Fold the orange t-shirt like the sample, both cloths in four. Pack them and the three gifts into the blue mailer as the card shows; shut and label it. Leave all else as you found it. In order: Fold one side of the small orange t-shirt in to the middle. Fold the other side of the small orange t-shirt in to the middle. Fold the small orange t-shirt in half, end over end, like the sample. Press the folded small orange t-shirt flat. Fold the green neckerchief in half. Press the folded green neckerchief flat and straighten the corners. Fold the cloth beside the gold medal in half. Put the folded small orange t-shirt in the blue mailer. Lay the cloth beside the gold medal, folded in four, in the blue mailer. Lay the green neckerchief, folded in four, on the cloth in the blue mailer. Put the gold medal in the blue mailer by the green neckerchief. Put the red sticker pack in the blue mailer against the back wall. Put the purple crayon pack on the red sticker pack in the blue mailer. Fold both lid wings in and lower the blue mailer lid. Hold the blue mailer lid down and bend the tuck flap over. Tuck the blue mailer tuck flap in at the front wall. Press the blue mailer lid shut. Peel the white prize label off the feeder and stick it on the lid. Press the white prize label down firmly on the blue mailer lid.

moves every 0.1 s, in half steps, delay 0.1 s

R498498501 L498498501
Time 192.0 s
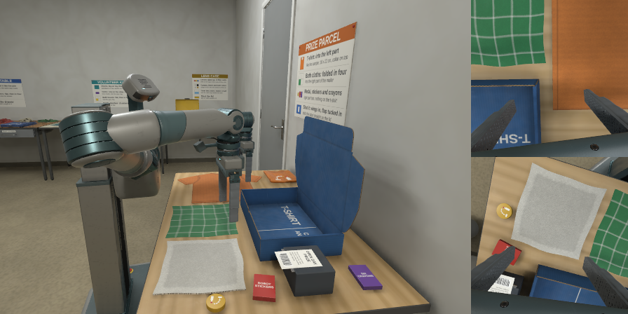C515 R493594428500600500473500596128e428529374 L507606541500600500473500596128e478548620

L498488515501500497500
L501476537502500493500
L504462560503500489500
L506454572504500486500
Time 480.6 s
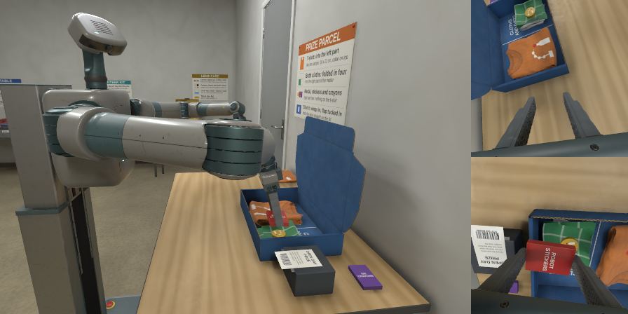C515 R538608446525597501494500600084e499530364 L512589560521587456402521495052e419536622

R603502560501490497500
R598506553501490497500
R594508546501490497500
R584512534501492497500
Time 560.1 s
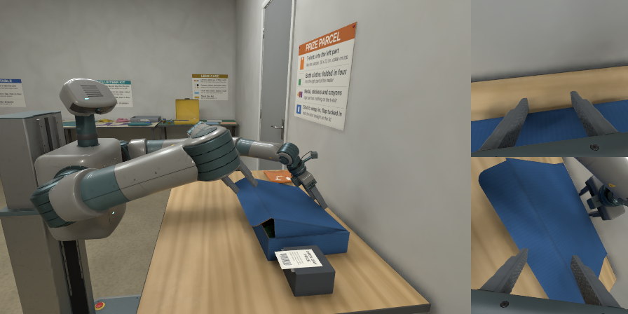C515 R509595475561578514575449459081e485537383 L587621501557581511519500402079e476568538

R498492482472466498500e490484482
R498492482472466496507
R499492484474468496500
R501494483474468498505
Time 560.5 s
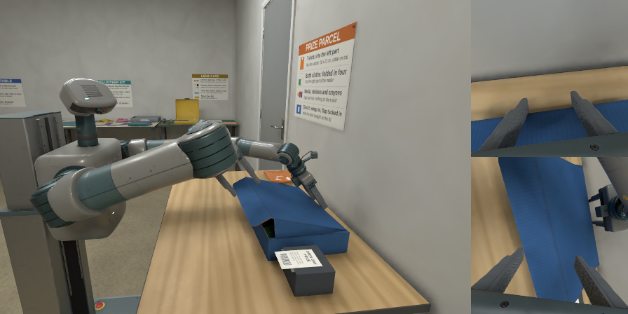C515 R509594472559579513580443484095e484534380 L588621501557581511519500402079e476568538

R499496484476470497500
R500494485477472499505
R498494486479474498500
R502496485480478498500
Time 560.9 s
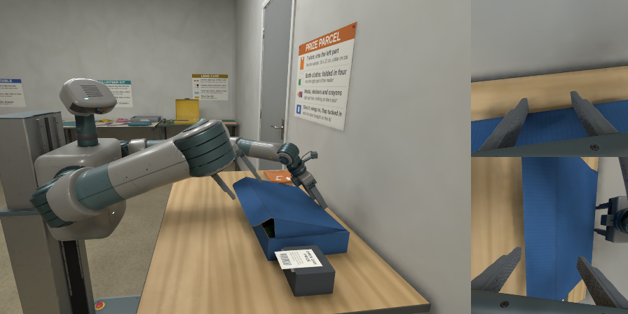C515 R509593469558581512581441506105e482533378 L588621501557581511519500402079e476568538

R508512479487484498500
R516528472494492500505
R523540472
R528542477
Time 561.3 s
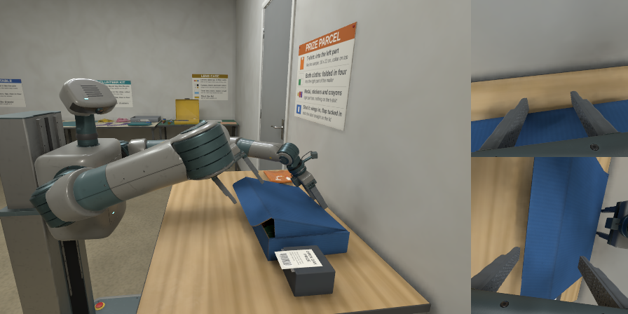C515 R512597465558581511580441515110e482536374 L587621501557581511519500402079e476568538

R529542487
R530540497e510528497
R521528502
hold
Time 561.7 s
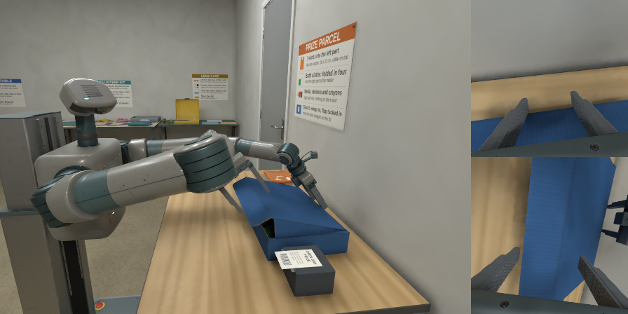C515 R517604464558581511580441515110e484540372 L587621501557581511519500402079e476568538

hold
hold
R504496501
R509494501
R511490503
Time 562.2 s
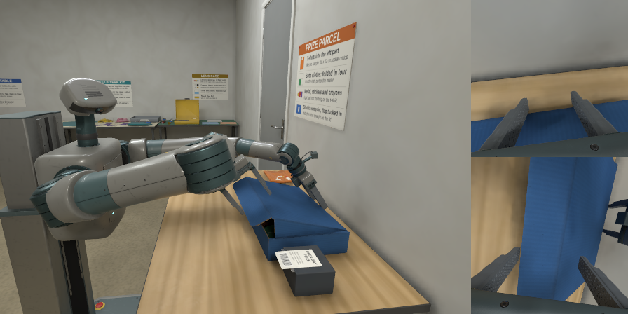C515 R518604464557581511580441515110e484540372 L587621501557581511519500402079e476568538

R511486503
R516486503
R520490504
R527498506499500498500
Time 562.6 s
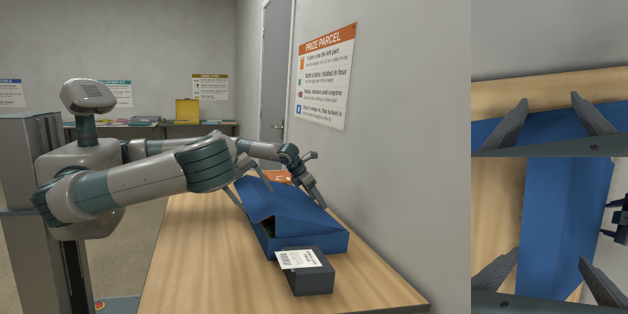C515 R521602464557581511580442515110e484540373 L587621501557581511519500402080e476568538

R530506508
R536512508
R536514508
R526510504
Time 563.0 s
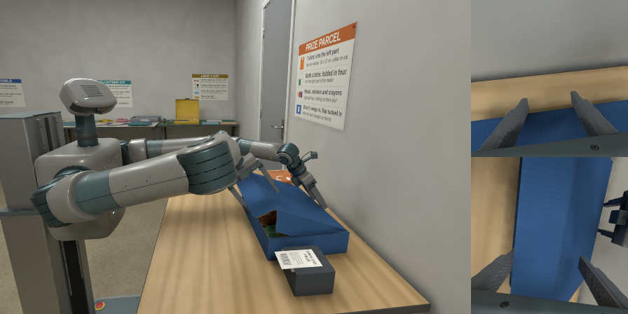C515 R526604465558581511580441515110e485542374 L587621501557581511519500402079e476568538

hold
hold
hold
hold
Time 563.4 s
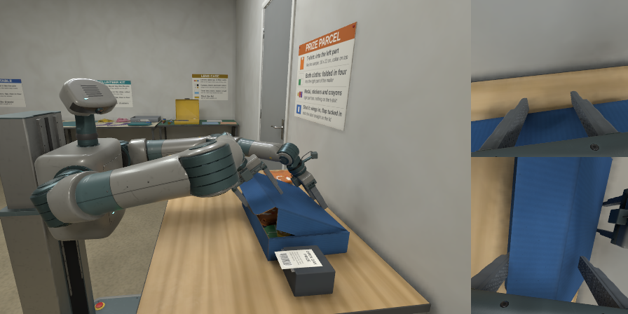C515 R528604466558581511579441515110e485543374 L587621501557581511519500402079e476568538

hold
R496498501
R489490499
R480480498
R474472496
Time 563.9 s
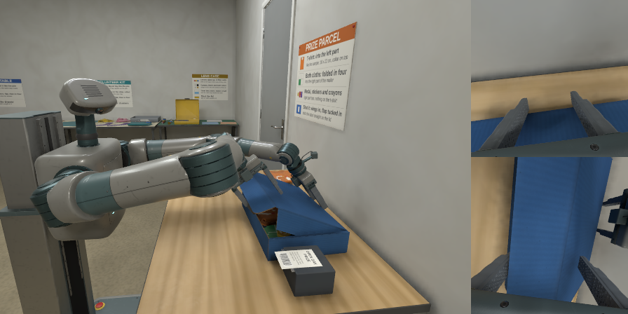C515 R527603465558581511579441515110e485542374 L588621501557581511519500402080e476568538

R469468495500500500497
R465464494499500503500
R462460493500500506496
R460458494499500509500
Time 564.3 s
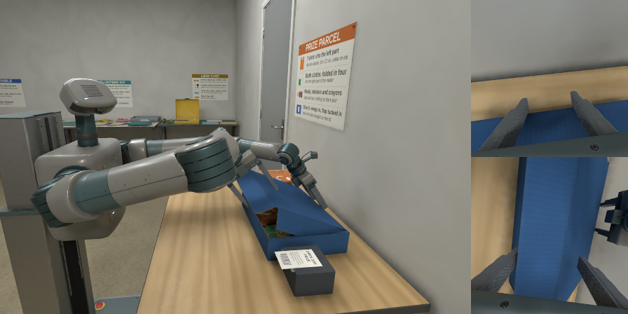C515 R522598465558581511580441515103e483538373 L588621501557581511519500402080e476568538

R460456494497500511495
R469460495496500514500e488470502
R480468498497500516496
R500474500497500518500
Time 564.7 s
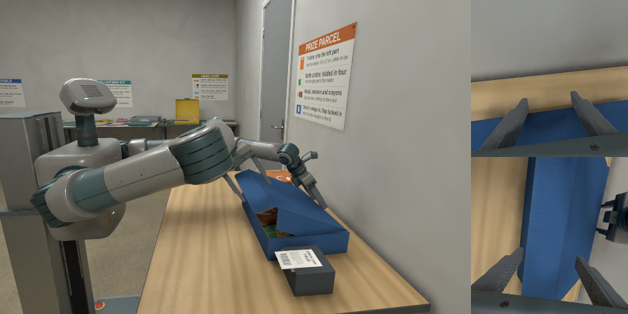C515 R516592463552585510583447516094e481533372 L588621501557581511519500402080e476568538

R514482504498500520500
R523492505497500518500
R525502507497500516496
R526514504497500511500
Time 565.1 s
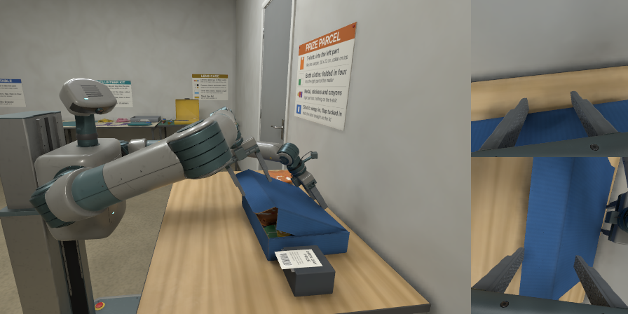C515 R519589464542590508589457517090e482533375 L587621501557581511519500402079e476568538

R525522505497500509500
R518526503498500507500
R511524503
R507524502
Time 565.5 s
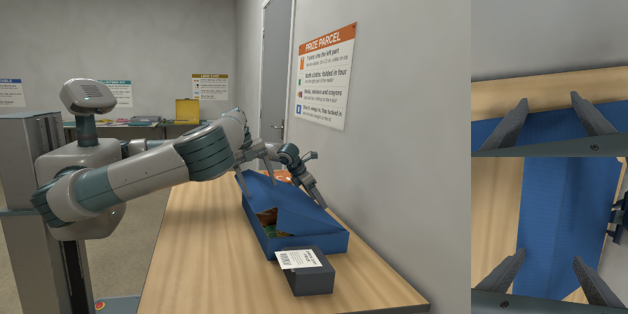C515 R523593465537593507591463517090e483536377 L587621501557581511519500402079e476568538

R505526503
R507528502
R509526501
R511526501
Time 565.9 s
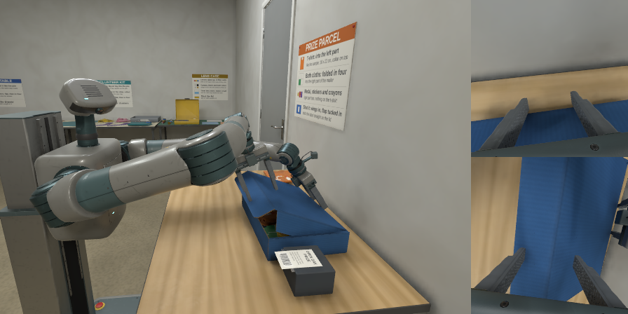C515 R524597465536593507591463517090e484539377 L587621501557581511519500402079e476568538

R511524503
hold
hold
hold
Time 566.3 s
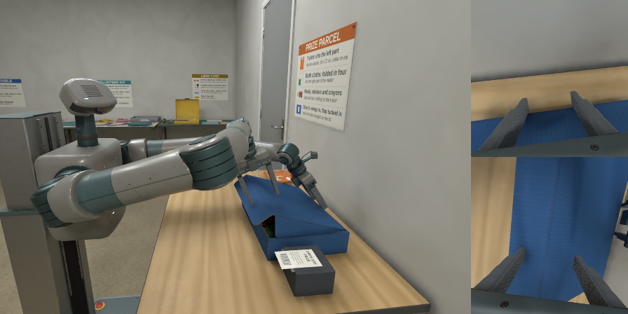C515 R525601465536593507591463517090e485541377 L587621501557581511519500402079e476568538

hold
R501490496501500497507 L495506497501500502516
R499478490500500500517 L495506497501500502531
R495474483501500502500
R490476482499500504512 L495504497500500500516
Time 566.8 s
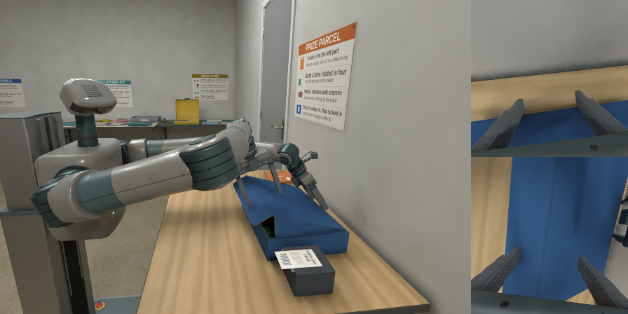C515 R525599464536593507591463517107e485540376 L587621501557582511519500402110e476568538

R483486480499500509500
R478494482497500511509
R473500481497500511500
R474502483497500511500
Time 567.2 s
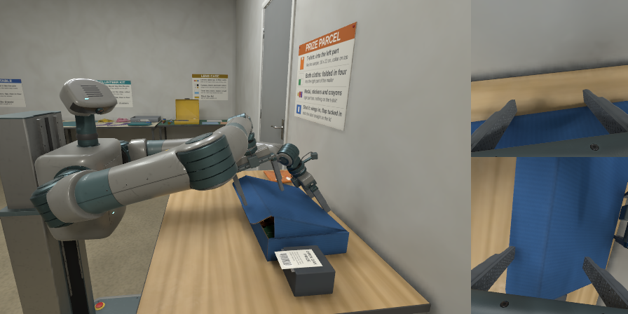C515 R522597461531595506593469518128e484539374 L587621501557581511519500402125e476568538

R480502489
hold
hold
hold
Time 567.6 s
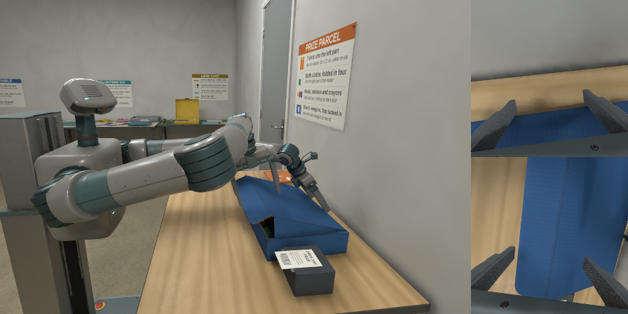C515 R520598459527596505594472518128e484539373 L587621501557581511519500402125e476568538

R500524500499500509500
R504548499497500516500e512526511
R508554498497500516500
R509540501
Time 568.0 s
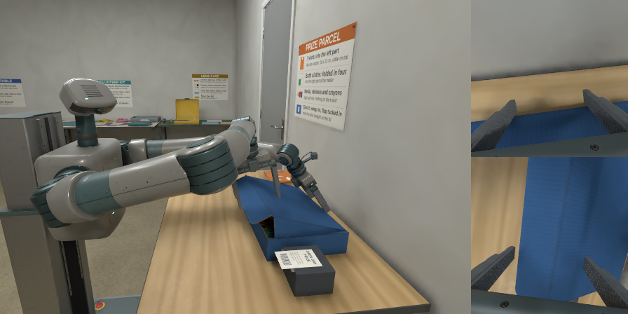C515 R521604459521598504596479518128e485542374 L587621501557581511519500402125e476568538

R509522501499500504500
R509510503
R509502503
R509500503
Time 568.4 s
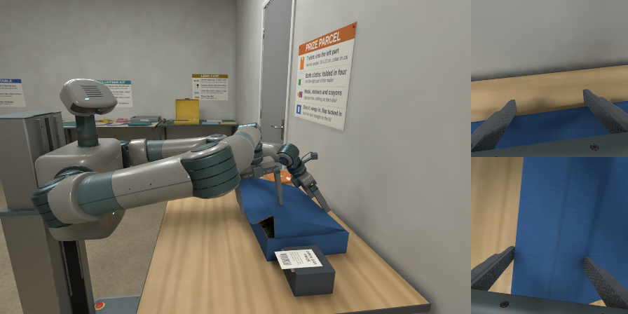C515 R522607459519598503596481519128e486544376 L587621501557582511519500402125e476568538

R511500503503500495500
R514502504503500489500
R516502503503500484500
R520504504503500484500
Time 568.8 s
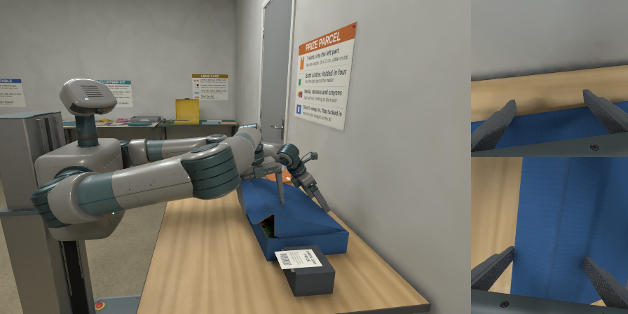C515 R524607460523597505596477518128e486544375 L587621501557581511519500402125e476568538

R525504505503500484500
R525506507503500484500
R520504504
hold
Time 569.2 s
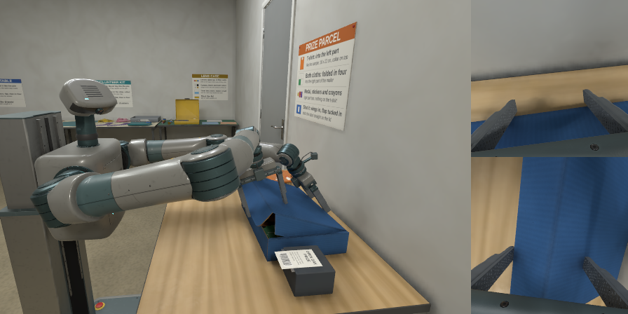C515 R528608460530595506593469518128e486545374 L587621501557581511519500402125e476568538

hold
hold
hold
R514502504500500494500
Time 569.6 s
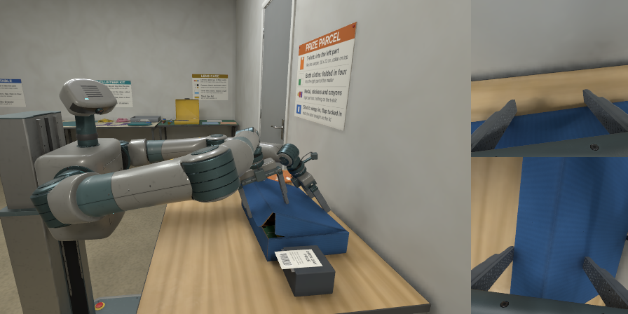C515 R528608460530595506593469518128e486545374 L587621501557581511519500402125e476568538

R525506505501500491500
R534508508501500491500
R538508509
R538508509
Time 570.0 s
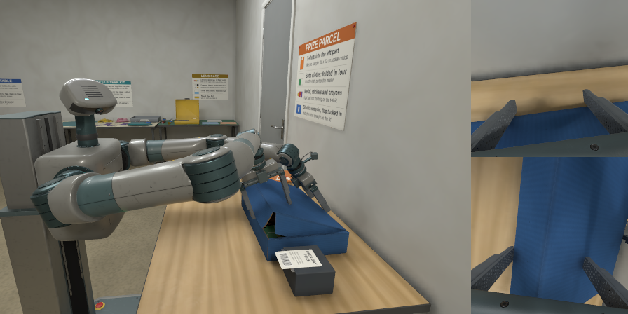C515 R534610461533594506592466518128e487547375 L587621501557581511519500402125e476568538

R536508508
R529506506
R523504505500500500500
hold
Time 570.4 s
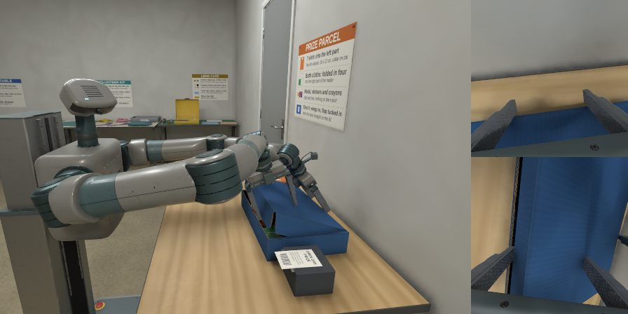C515 R538611462533594506592466518128e488548377 L587621501557581511519500402125e476568538

hold
hold
R503498501
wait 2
R501500502500500500500
R500504500499500504500
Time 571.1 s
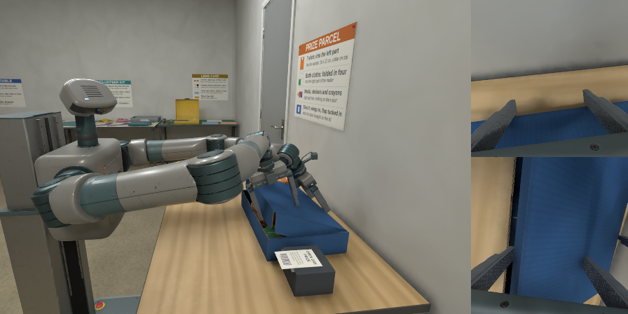C515 R538611462532594506593467518128e488549378 L587621501557581511519500402125e476568538

R498506501498500507500
R498508501499502509500
R498510501497502511500
R498514501498500515495
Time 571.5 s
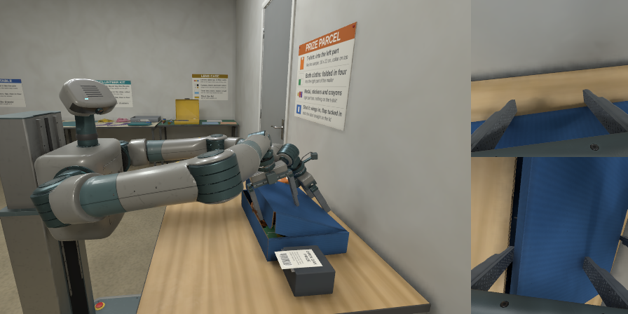C515 R538611462530595506594470518128e488549379 L587621501557581511519500402125e476568538

R496516499497500516500 L497502499
R493516498497500516492
R491514499
R489508499
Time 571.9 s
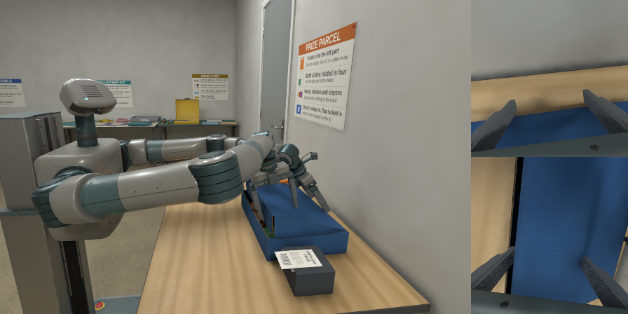C515 R538613462525597505595474518120e489550380 L587621501557581511519500402125e476568537

R491506499
R493504498499500504500
R494502500499500504507
R494502500 L496500501
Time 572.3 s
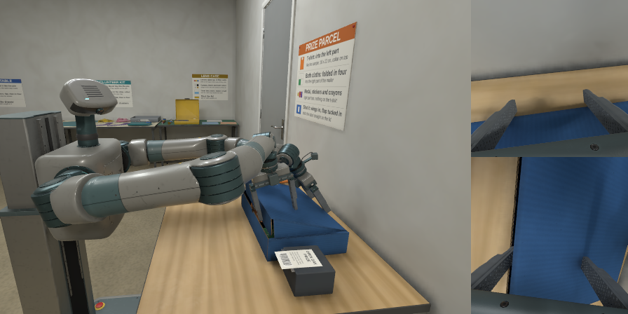C515 R537614462524597505595476518121e489550380 L587622501557582511519500402125e476568538

hold
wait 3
R491504499499500503490
R487504498
R484506497499500504490
